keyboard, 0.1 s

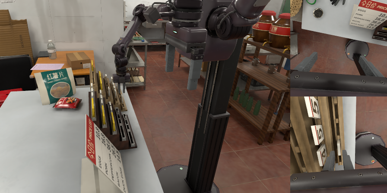R -137 637 1308, 0 100 0, 97 0 24, 19. L 94 196 505, 0 100 0, -34 0 94, 110. Base. Camera 743, 2 46 89, 100 -3 0

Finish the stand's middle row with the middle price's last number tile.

R> f3
